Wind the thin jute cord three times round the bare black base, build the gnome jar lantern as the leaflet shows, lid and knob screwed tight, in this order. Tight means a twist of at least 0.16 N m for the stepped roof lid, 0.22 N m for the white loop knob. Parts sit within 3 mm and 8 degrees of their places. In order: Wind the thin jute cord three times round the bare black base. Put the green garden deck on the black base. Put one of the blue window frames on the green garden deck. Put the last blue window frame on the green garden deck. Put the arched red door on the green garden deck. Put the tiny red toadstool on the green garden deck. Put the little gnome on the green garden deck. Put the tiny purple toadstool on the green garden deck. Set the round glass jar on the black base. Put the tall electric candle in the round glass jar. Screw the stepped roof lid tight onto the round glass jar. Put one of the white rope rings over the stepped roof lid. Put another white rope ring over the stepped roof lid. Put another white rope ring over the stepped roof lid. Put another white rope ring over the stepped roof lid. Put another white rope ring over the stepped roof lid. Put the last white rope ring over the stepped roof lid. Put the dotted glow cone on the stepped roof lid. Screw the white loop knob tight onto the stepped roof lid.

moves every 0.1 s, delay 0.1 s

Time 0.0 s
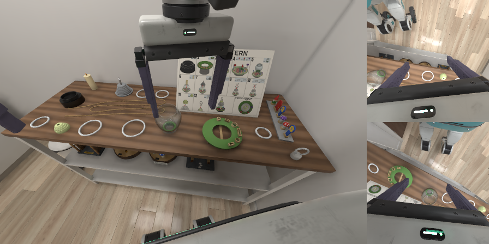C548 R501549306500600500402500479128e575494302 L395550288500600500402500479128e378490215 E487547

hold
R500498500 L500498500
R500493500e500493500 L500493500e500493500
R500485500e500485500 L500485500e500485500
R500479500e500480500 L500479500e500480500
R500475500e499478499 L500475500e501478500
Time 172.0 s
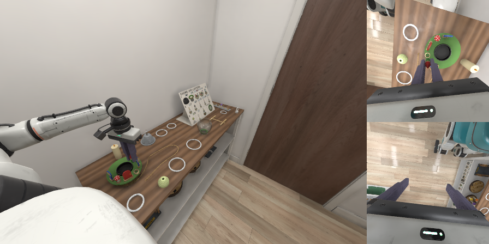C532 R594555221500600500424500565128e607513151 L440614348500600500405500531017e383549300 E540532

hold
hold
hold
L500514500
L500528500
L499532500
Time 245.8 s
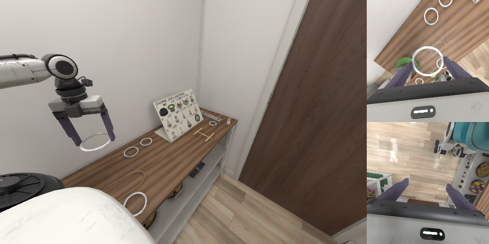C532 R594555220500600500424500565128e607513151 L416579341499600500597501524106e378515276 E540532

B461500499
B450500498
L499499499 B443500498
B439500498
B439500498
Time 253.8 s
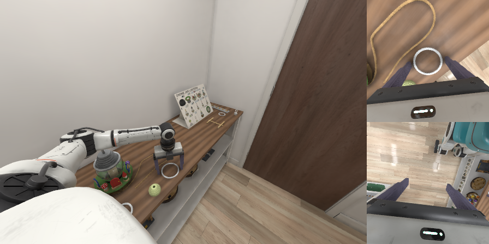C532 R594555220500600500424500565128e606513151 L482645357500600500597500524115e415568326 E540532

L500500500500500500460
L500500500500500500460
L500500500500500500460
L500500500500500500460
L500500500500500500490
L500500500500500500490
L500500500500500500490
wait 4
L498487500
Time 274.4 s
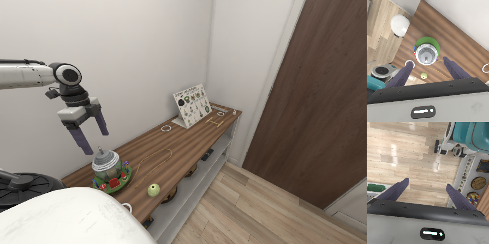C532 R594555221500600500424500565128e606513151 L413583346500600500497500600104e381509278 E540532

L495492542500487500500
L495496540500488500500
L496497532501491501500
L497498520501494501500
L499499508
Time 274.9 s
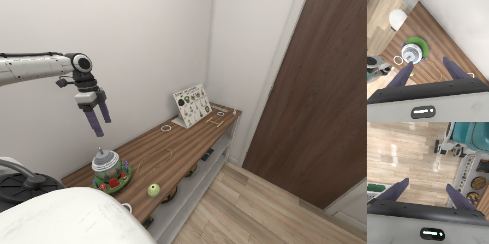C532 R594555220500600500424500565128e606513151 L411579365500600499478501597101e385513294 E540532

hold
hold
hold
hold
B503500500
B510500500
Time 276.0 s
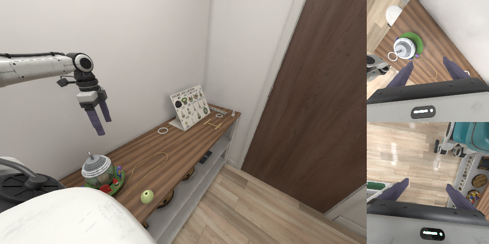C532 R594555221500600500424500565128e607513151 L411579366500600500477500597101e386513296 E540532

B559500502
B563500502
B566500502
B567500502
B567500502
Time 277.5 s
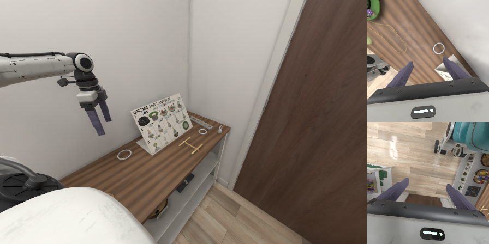C532 R594555220500600500424500565128e606513151 L411579366500600499477501597101e385513295 E540532

hold
hold
hold
L498502514
L496505529
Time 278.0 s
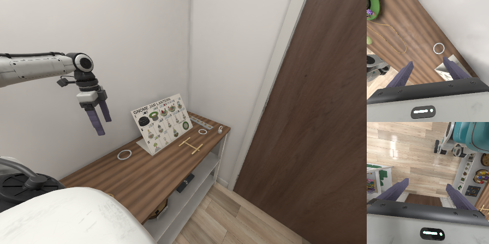C532 R594555220500600500424500565128e606513151 L411579366500600499477501597101e386513296 E540532

L496511537500500500500
L496514540
L496521532e512537529
L497530519
L499534510
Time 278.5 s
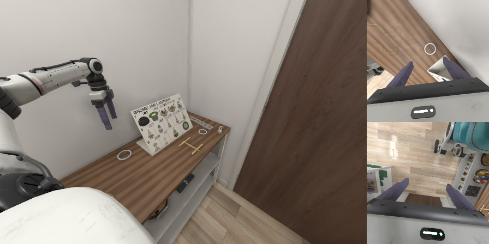C532 R594555220500600500424500565128e606513151 L409585384501600499477501597101e392528312 E540532

L500536504
L500537502
L500536501
L500537500
L500537500
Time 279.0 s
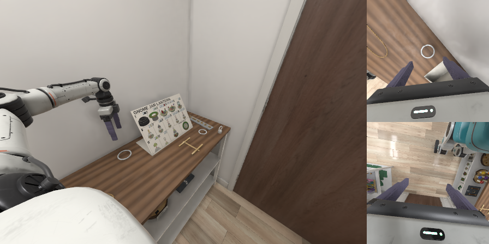C532 R594555220500600500424500565128e606513151 L409605386500600499477501597101e392533313 E540532

L500537500
L500537500
L500537500
L500537501
L500534500
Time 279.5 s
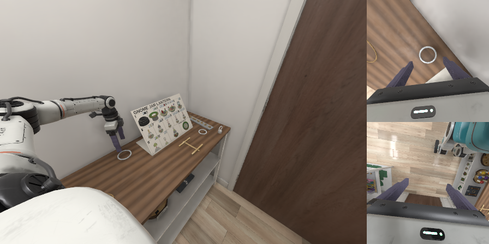C532 R594555220500600500424500565128e606513151 L409626386500600500477500597101e394539315 E540532

L500529500
L500519501
L500508500
hold
L500500500
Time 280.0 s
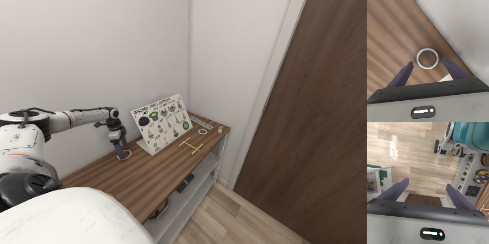C532 R594555220500600500424500565128e606513151 L409639386500600500477500597101e395546317 E540532

hold
L500500500
hold
hold
L500501500
L499507500
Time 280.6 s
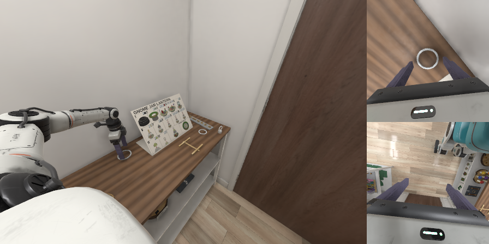C532 R594555220500600500424500565128e606513151 L409639386500600500477500597101e395546317 E540532

L499514500
L499516499
L500514499
L500507500
hold
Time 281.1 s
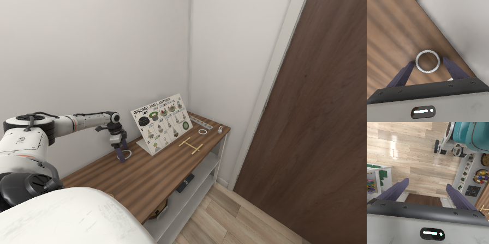C532 R594555220500600500424500565128e606513151 L408645386500600500477500597101e396550317 E540532

hold
L500500500500500500460
L500500500500500500460
L500500500500500500460
L500500500500500500460
L500500500500500500490
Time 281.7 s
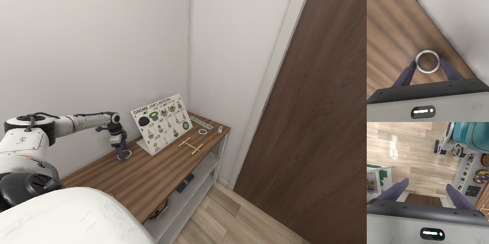C532 R594555220500600500424500565128e606513151 L408645386500600500477500597081e396550317 E540532

L500500500500500500490
L500500500500500500490
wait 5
L500486500
L500472500
L500465500
L501464500
L500462500
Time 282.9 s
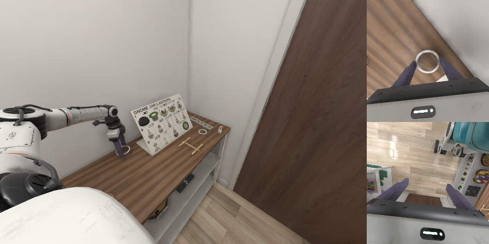C532 R594555221500600500424500565128e606513151 L408634386500600500477500597081e395544316 E540532

L500462500
L501462500
L501462499
L503462498
L508461496
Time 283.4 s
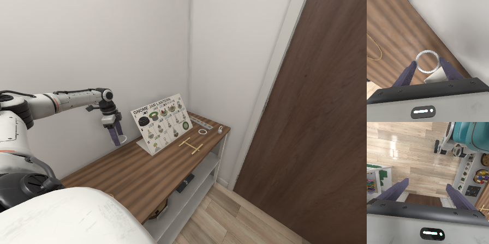C532 R594555220500600500424500565128e606513151 L409613386500600500477500597081e393534314 E540532

L517458492
L525455489500499500500
L534457484
L540463481
L544470480e504504506
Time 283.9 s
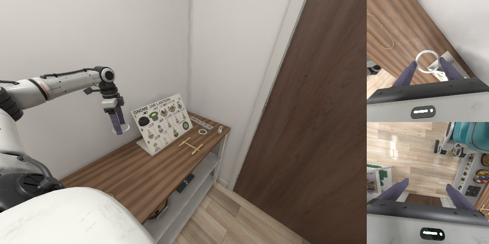C532 R594555221500600500424500565128e606513151 L422589380499600501476499597081e391527311 E540532

L544477480499499499500e506496506
L537483483e507488505
L528488488
L515494494
L505499498
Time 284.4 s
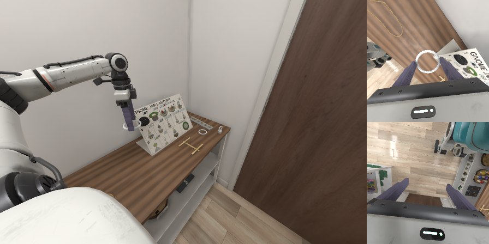C532 R594555221500600500424500565128e606513151 L441579371499600500475499597081e394524313 E540532

hold
hold
B499500500
B496500500
B489500500
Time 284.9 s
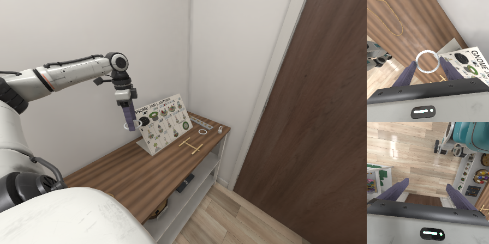C532 R594555220500600500424500565128e606513151 L441579371500600500475500597081e394524313 E540532

B482500500
B474500499
B467500499
B461500499
B455500499
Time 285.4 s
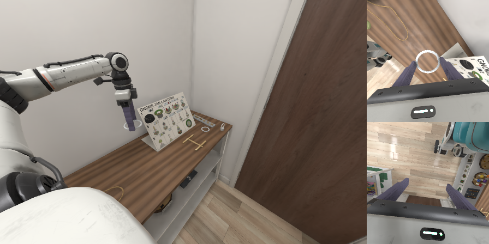C532 R594555220500600500424500565128e608513152 L441579371500600500475500597081e395524315 E540532

B449500499
B444500499
B440500499
B436500499
B433500499
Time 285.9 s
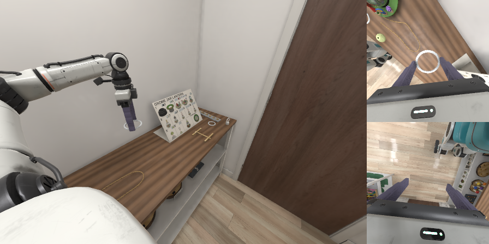C532 R594555220500600500424500565128e609513154 L441579371500600500475500597081e396524316 E540532

B431500498
B429500498
B429500499
B429500499
B430500498
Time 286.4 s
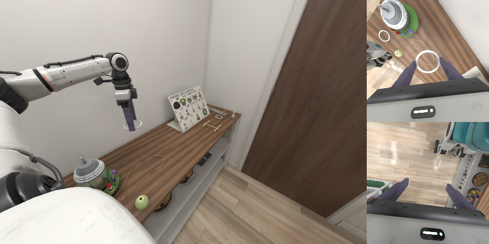C532 R594555221500600500424500565128e609513154 L441579371500600500475500597081e397524316 E540532

B432500498
B435500499
B438501499
B442501499
B447500499
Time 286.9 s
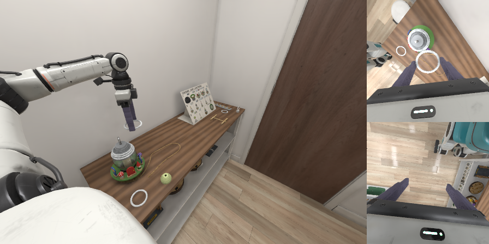C532 R594555221500600500424500565128e609513153 L441579371500600500475500597081e396524316 E540532

B453500499
B458500499
B464500499
L500500501 B471500499
B479500500
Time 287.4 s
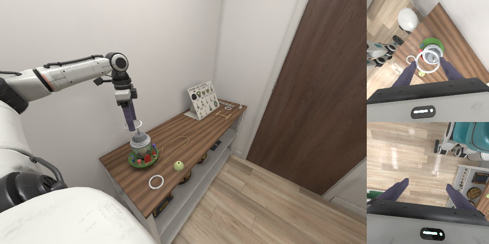C532 R594555221500600500424500565128e608513152 L441579371500600500475500597081e396524315 E540532

B486500500
B493500500
hold
hold
hold
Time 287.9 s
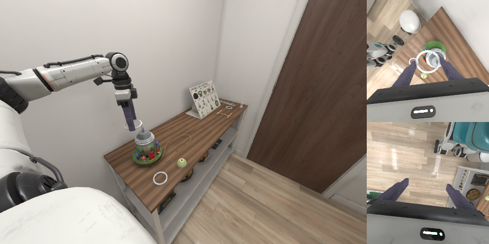C532 R594555220500600500424500565128e606513151 L441579371500600500475500597081e394524313 E540532

hold
hold
hold
L504502511e509484504
L509503522e521471510
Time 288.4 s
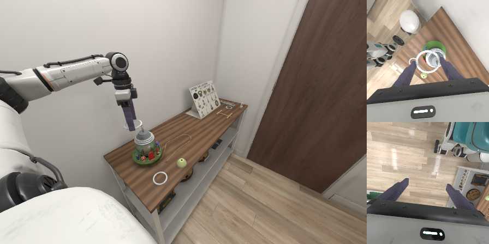C532 R594555220500600500424500565128e607513151 L441579372500600500475500597081e394523313 E540532

L512506526e525476514
L512512522501499500500e519492513
L508515516
L503510508
hold
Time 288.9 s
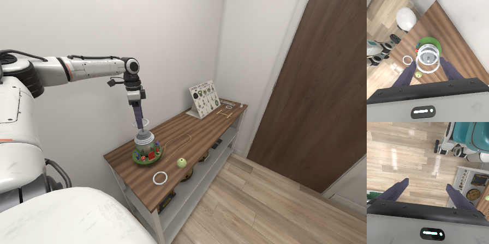C532 R594555220500600500424500565128e606513151 L446584382499600500474500597081e405514319 E540532

L500500500
hold
hold
L500507500
L500514500
L500521500
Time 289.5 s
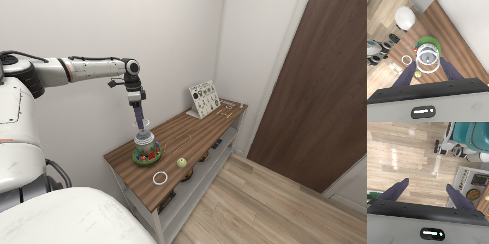C532 R594555221500600500424500565128e606513151 L446585382500600500474500597081e405515320 E540532

L500525500
L500525500
L500522500
L500517500
L500512500
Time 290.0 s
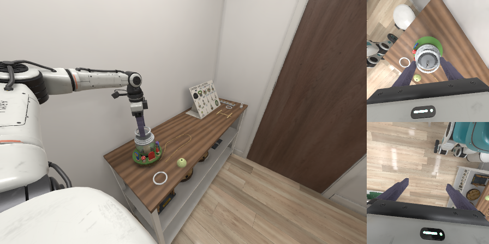C532 R594555220500600500424500565128e606513151 L446598382499600500474500597081e405519321 E540532

L500510500
L500509500
hold
hold
L500500500
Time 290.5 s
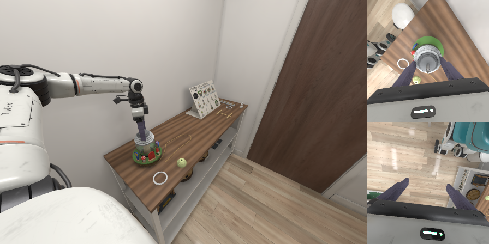C532 R594555220500600500424500565128e606513151 L446603382500600500474500597081e405520322 E540532

hold
L500500500500500500515
hold
hold
hold
L500498500
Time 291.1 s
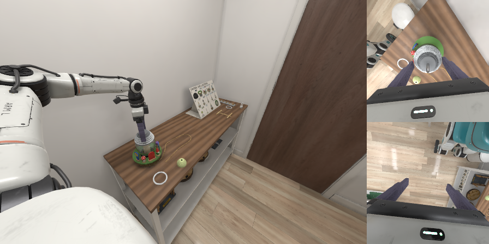C532 R594555220500600500424500565128e606513151 L446603382500600500474500597096e405520322 E540532

L500489500
L500479500
L500471500
L500468499
L502465497
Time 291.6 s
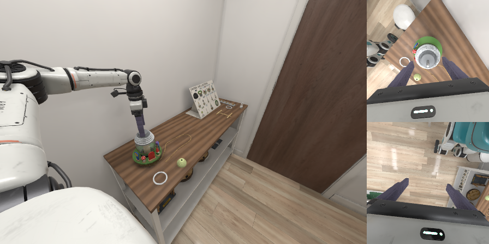C532 R594555220500600500424500565128e606513151 L446593382500600500474500597096e404518321 E540532

L506466492
L517478476
L528493460499500500497
L532508454
L531521455
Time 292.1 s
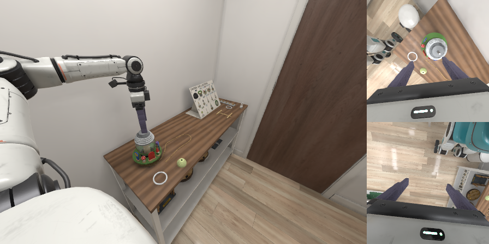C532 R594555221500600500424500565128e606513151 L455582370499600501474499597096e402514317 E540532

L526537463
L520548471
L517554475
L516556478
L513557482
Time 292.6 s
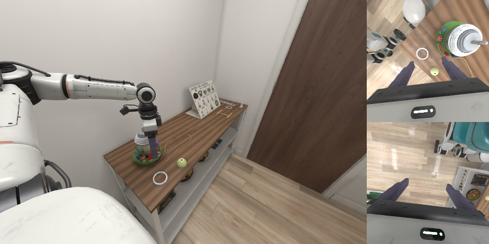C532 R594555220500600500424500565128e607513151 L467605352499600500474500597093e402518319 E540532

L510557486
L507553491
L504546495
L502538498
L501529500
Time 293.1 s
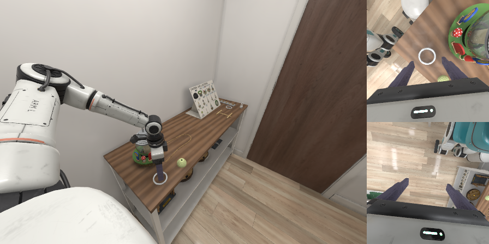C532 R594555220500600500424500565128e606513151 L471632346499600499474500597093e413520327 E540532

L500516500
L500505500
hold
hold
hold
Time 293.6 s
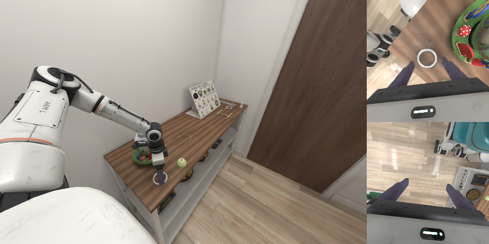C532 R594555220500600500424500565128e606513151 L471638346500600500474500597093e417522330 E540532

L498508499
L497515497
L498516498
L499513499
L500508500
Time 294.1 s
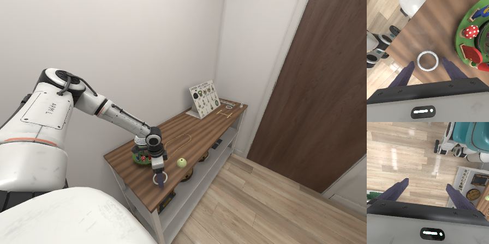C532 R594555220500600500424500565128e606513151 L470644346500600499474500597093e418524331 E540532

hold
hold
L500500500500500500460
L500500500500500500460
L500500500500500500460
L500500500500500500460
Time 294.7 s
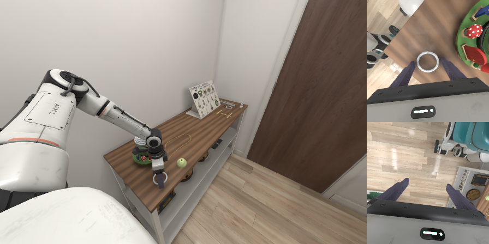C532 R594555220500600500424500565128e606513151 L470646346500600500474500597078e420525332 E540532

L500500500500500500490
L500500500500500500490
L500500500500500500490
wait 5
L500486500
L499471501
L498462502
L496459504500500500500
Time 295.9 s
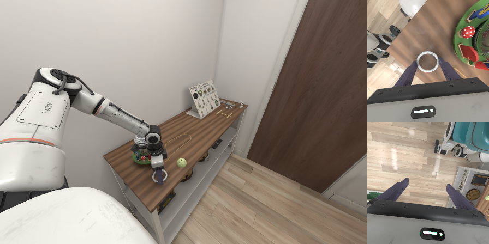C532 R594555220500600500424500565128e606513151 L470639346500600500474500597074e415523329 E540532

L494453510
L491446513
L489443515
L488443516
L486444519
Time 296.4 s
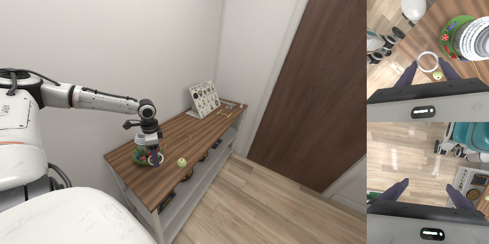C532 R594555220500600500424500565128e607513151 L467612351501600500474500597074e402522320 E540532

L484446523
L480451529
L476458534
L472473541
L470490545
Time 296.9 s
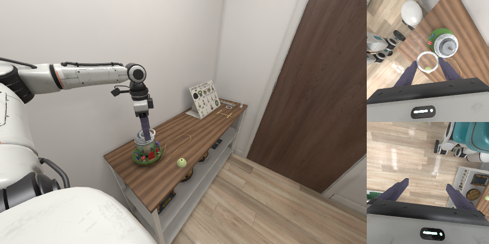C532 R594555220500600500424500565128e606513151 L457585366501600500474501597074e400516316 E540532

L475509538
L483524526
L491529514
L497527505
L500517501
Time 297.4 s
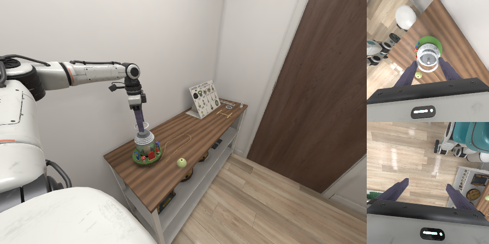C532 R594555220500600500424500565128e606513151 L446590382500600499474501597074e405516320 E540532

hold
hold
hold
hold
L500505500
L501509500
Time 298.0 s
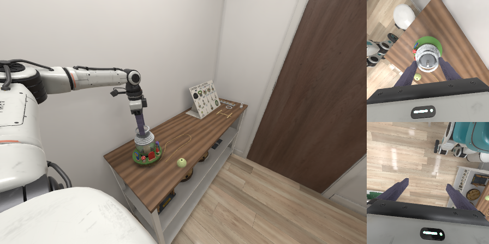C532 R594555220500600500424500565128e606513151 L446594382500600500474500597074e404518321 E540532

L501511500
L500511500
L500510500
L500510500
hold
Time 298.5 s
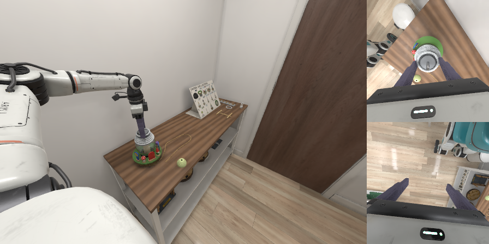C532 R594555220500600500424500565128e606513151 L446600382500600500474500597074e404519321 E540532

hold
hold
L500500500500500500514
hold
hold
